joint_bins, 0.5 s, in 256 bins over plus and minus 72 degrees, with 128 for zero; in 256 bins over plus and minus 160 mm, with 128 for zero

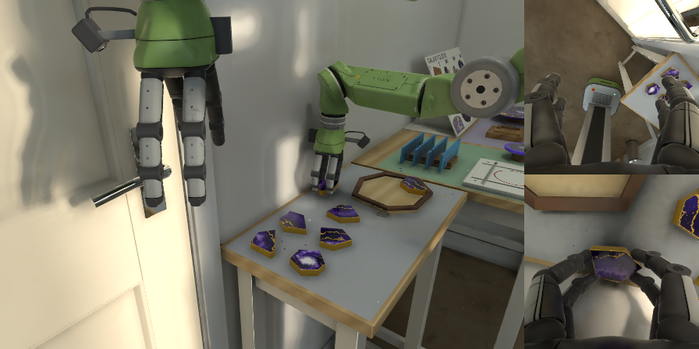R joints 31 28 21 42 146 107 31, 552 -482 27, 5 -2 -100, 12 99 -2, 49, tips 18 -32 147, 18 33 147, -18 33 147, -18 -30 147. L joints -14 45 51 15 125 142 -117, 646 51 292, 0 0 -100, 24 -97 0, 126, tips 18 74 147, 18 -74 147, -18 -74 147, -18 74 147. Torso joints 756. Base. Camera 481 375 432, 25 -88 -41, -97 -26 -2

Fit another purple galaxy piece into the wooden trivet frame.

130 121 138 133 122 140 111 68 128 128 128 128 128 128 128 128 128 128 128 128 128 128 128 128 128 128 128 255 128 128 128 128 128 128 128 128 128 128 128 128 128 128 128 128
